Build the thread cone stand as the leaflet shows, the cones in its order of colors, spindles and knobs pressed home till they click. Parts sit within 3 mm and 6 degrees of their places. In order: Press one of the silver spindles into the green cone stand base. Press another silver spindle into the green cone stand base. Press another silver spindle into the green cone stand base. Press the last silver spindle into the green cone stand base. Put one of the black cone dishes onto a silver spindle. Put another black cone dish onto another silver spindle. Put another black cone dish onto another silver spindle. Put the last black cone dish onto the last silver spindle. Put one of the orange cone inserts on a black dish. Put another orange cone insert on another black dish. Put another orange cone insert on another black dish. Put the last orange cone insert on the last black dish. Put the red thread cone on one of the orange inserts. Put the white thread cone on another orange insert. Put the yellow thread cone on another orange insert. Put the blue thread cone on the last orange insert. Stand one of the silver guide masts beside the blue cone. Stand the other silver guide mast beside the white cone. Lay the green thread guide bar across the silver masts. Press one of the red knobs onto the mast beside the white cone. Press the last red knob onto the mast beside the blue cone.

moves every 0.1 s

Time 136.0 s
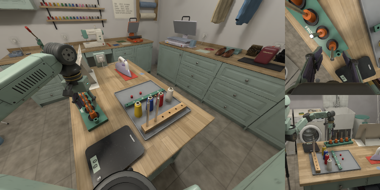C540 R428587337500600500600500506061e406550254 E476540

R515443504500498500500
R532461509499497500500e516471518
R548480513499495500500e516475523
R559497517500494500500e515482527
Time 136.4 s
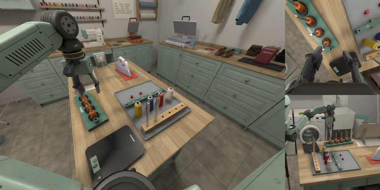C540 R440566341500600500599500510062e412538262 E476540

R563506518500494500500e515486529
R565510518500494500500e516492536
R565511518500493499500e515501543
R565511518500493499500e518502544
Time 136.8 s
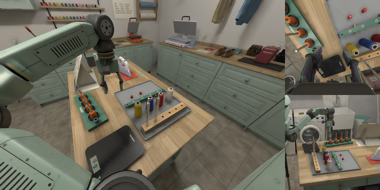C540 R467569347499600500598501519062e419535276 E476540

R565511519500493499500e521507549
R565510518501494500500e526504547
R565510518501494500500e530507548
R564510518501494499500e534508547
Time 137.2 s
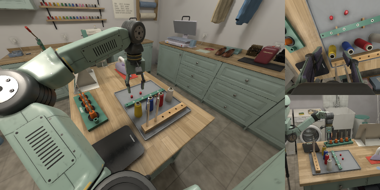C540 R490573354499600500596501527062e430536296 E476540

R565511519500493499500
R563513518500493499500
R561514517501494499500e542506535
R546517513501496499500e531517531
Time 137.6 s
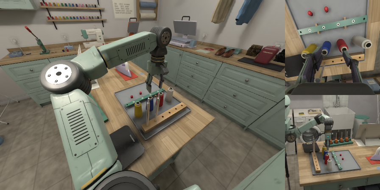C540 R519578362500600499593501537062e447538312 E476540

R530520509501497500500e519518522
R513514505e507509509
hold
R500500500
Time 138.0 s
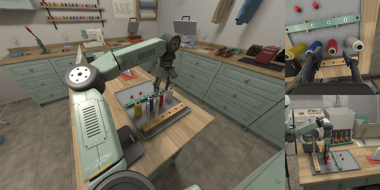C540 R528584364499600500592501540062e453542318 E476540

hold
R499503500
R499514500
R499526499
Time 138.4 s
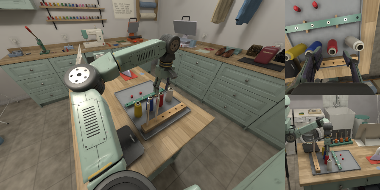C540 R528586364500600500592500539062e452543318 E476540

R499535500
R500537500
R500534500
R500529500
